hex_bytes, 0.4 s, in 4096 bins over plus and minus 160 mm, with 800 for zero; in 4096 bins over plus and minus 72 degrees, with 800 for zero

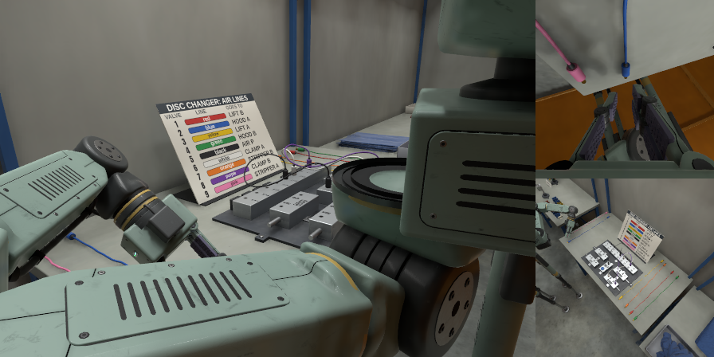R -66 291 399, 71 67 -21, 55 -35 76, 24. Base. Camera 362, -1 31 95, 100 2 0

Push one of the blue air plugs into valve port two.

8998048987FD7FD7F7CD5800800800
